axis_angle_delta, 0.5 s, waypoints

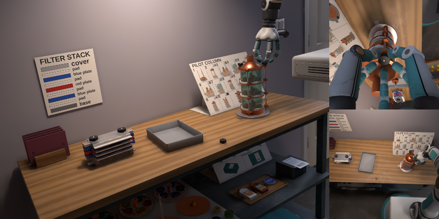R 512 -44 267, 7 13 -99, -31 95 10, 34, tips 0 -25 146, 24 -8 146, 15 20 146, -15 21 147, -24 -8 147. Base. Camera -537 1117 515, 84 -46 -28, -51 -85 -12

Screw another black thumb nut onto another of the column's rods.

position: 0.1 0.2 -1.2; rotation: -0.08 -0.13 0.99 34.1; gripper: 3.4; thumb: 0.0 0.0 0.0; index: 0.0 0.0 0.0; middle: 0.0 0.0 0.0; ring: 0.0 0.0 -0.1; little: 0.1 -0.1 -0.1
base: 0.0 0.0 0.0
